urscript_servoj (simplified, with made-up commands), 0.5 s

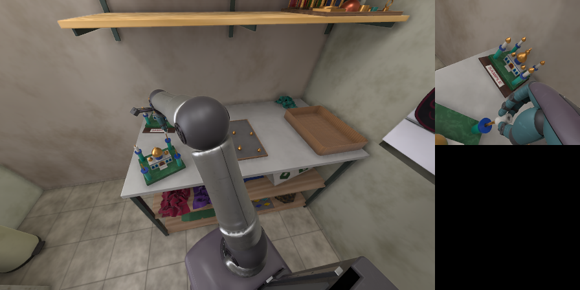R joints -12 28 -6 79 -5 37 13, 669 76 995, 0 0 -100, 100 -5 0, 8, tips 15 34 124, 24 55 125, 6 59 125, -10 43 56, -22 41 51. Torso joints 578. Base. Camera 14 116 1466, 62 -34 -71, -47 -88 0
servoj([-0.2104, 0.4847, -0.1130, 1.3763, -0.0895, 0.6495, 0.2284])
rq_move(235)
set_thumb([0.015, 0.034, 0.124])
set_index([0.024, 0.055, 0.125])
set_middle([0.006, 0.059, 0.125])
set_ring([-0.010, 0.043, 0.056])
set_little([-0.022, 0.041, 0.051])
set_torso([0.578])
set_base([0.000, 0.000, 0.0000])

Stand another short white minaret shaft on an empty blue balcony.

servoj([-0.2197, 0.4868, -0.1149, 1.3747, -0.0930, 0.6507, 0.2384])
rq_move(255)
set_thumb([0.015, 0.045, 0.120])
set_index([0.023, 0.050, 0.123])
set_middle([0.005, 0.053, 0.123])
set_little([-0.021, 0.041, 0.051])
